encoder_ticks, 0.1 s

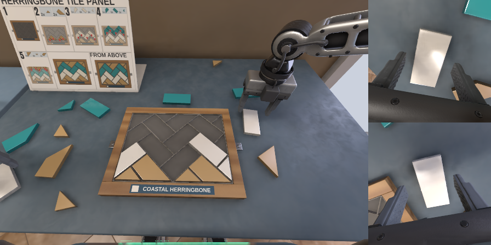R joints 112 45 -126 105 -80 67 64, 437 -219 49, 0 0 -100, -19 -98 0, 72. L joints 92 112 -102 124 83 -82 -120, 239 463 34, 0 0 -100, 74 -67 0, 71. Torso joints 360. Base. Head 0 53. Camera 114 0 405, 61 0 -80, 0 -100 0
3322,2559,615,3245,1143,2811,2777,72,3094,3323,884,3462,2995,1118,688,71,360,0,0,2048,2047,2648

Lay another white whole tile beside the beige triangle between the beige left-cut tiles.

3322,2559,615,3245,1143,2811,2778,72,3083,3326,866,3471,2981,1142,695,71,360,0,0,2048,2047,2647
